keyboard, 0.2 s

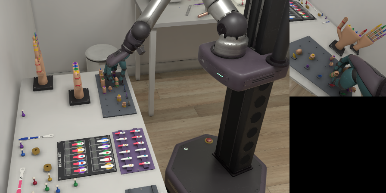R -114 822 1272, 0 100 0, -95 0 -30, 23, tips 15 28 125, 24 66 125, 6 66 125, -10 40 66, -21 39 60. Base. Camera 1629, 1 58 81, 100 -1 0

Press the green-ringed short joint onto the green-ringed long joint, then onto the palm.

> r4 s1 q1
